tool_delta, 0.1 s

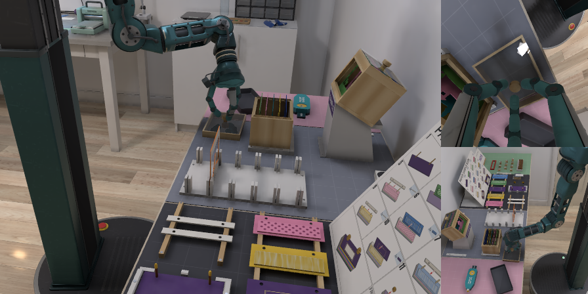R 30 484 1082, 0 100 0, -34 0 94, 28, tips 0 -22 152, 20 11 152, -19 11 153. Base. Camera 535, 1 49 87, 100 -3 0

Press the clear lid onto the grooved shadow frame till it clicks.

R501501512500500500492t500504500i496498500m504497500 B500500500
